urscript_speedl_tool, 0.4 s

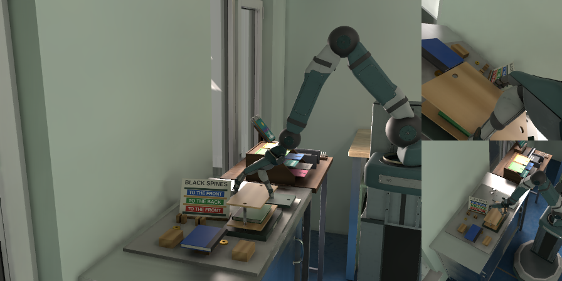R 141 538 1495, -6 100 -8, -93 -3 36, 96, tips 16 -20 119, 21 111 122, 4 110 124. Base. Camera 667, 0 22 97, 100 2 0

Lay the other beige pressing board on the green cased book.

speedl(in_tool([-0.005, -0.001, 0.025, 0.00, 0.00, 0.00]), a=5)
rq_move(0)
set_thumb([0.000, 0.000, 0.000])
set_index([0.000, 0.000, 0.000])
set_middle([0.000, 0.000, 0.000])
set_base([0.000, 0.000, 0.000])
